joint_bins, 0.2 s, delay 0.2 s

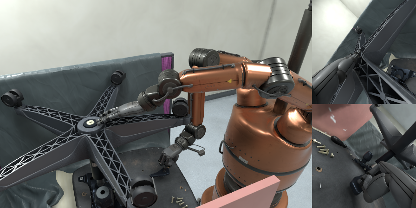R joints -14 67 -10 112 0 -60 -12, 554 -14 853, 46 13 -88, 85 23 48, 0, tips 18 37 67, 15 39 104, 5 37 62, -9 33 56. L joints -10 56 12 51 -31 34 2, 709 -3 1127, 17 -7 -98, -90 39 -18, 26, tips 47 -87 63, 22 -122 79, 3 -129 86, -15 -122 82. Torso joints 153. Camera 868 600 1593, -35 -78 -52, -92 40 1

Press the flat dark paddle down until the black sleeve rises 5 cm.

128 128 128 128 128 128 128 0 128 128 128 128 128 128 128 128 128 128 128 128 125 130 130 111 130 142 123 36 128 128 128 128 128 128 128 125 126 128 128 128 128
